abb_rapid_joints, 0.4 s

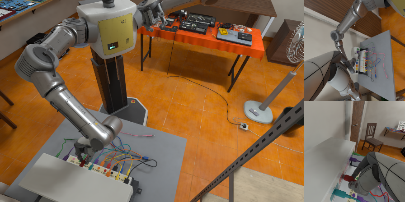R joints 95 58 -124 74 -86 88 6, 609 -476 174, 26 -35 -90, -84 -54 -3, 3, tips 16 37 134, 17 63 135, 7 49 68, -11 47 60. L joints 101 62 -41 134 106 -72 -3, 445 31 567, 50 0 -86, 13 99 8, 17, tips 16 -28 122, 18 -74 123, 7 -47 80, -11 -43 71. Torso joints 771. Base. Camera 998 -435 923, -50 42 -76, 60 80 4
T_ROB_R: MoveAbsJ [95.2,57.9,-124.0,74.5,-86.5,88.2,5.7], vmax, fine, tool0;
T_ROB_R: g_MoveTo 2.8;
T_ROB_R: Set_thumb [16.3,36.7,133.6];
T_ROB_R: Set_index [17.1,62.5,135.1];
T_ROB_R: Set_middle [6.9,48.9,67.7];
T_ROB_R: Set_ring [-11.2,46.7,60.5];
T_ROB_L: MoveAbsJ [100.5,62.2,-41.4,134.2,105.6,-72.3,-2.6], vmax, fine, tool0;
T_ROB_L: g_MoveTo 16.7;
T_ROB_L: Set_thumb [15.9,-27.5,122.0];
T_ROB_L: Set_index [17.7,-73.7,123.3];
T_ROB_L: Set_middle [7.0,-47.1,79.9];
T_ROB_L: Set_ring [-10.7,-43.5,71.0];
Set_torso [770.6];
Set_base [0.0,0.0,0.0];

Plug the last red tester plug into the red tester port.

T_ROB_R: MoveAbsJ [95.0,57.8,-124.0,73.8,-86.6,88.1,5.2], vmax, fine, tool0;
T_ROB_R: g_MoveTo 0.0;
T_ROB_R: Set_thumb [16.3,62.6,122.7];
T_ROB_R: Set_index [22.3,36.0,122.8];
T_ROB_R: Set_middle [6.9,48.4,68.0];
T_ROB_R: Set_ring [-11.1,46.7,60.5];
T_ROB_L: MoveAbsJ [100.6,62.1,-41.5,134.1,105.5,-72.3,-2.6], vmax, fine, tool0;
T_ROB_L: g_MoveTo 16.8;
T_ROB_L: Set_thumb [16.5,-27.9,122.0];
T_ROB_L: Set_index [17.5,-73.0,123.3];
T_ROB_L: Set_middle [6.6,-47.1,79.5];
T_ROB_L: Set_ring [-10.7,-43.7,70.6];
